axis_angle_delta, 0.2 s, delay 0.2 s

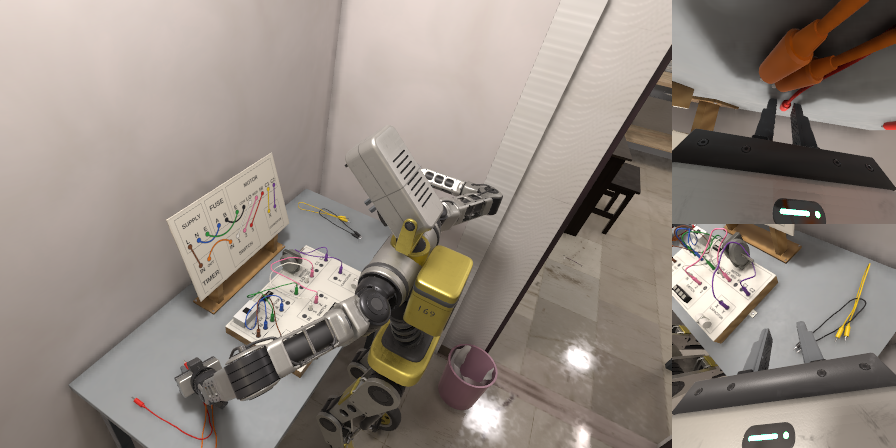R 306 -401 1017, 48 57 -66, 77 -64 0, 36. L 457 411 855, 74 -27 -62, 35 94 0, 21. Base. Camera -110 828 1960, 31 -71 -63, -86 -49 12

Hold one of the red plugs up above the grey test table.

right position: 0.0 0.0 0.0; rotation: -0.57 0.42 -0.70 0.2
left position: 0.0 0.0 -0.1; rotation: -0.02 -1.00 0.05 0.5; gripper: 0.0
base: 0.0 0.0 0.0
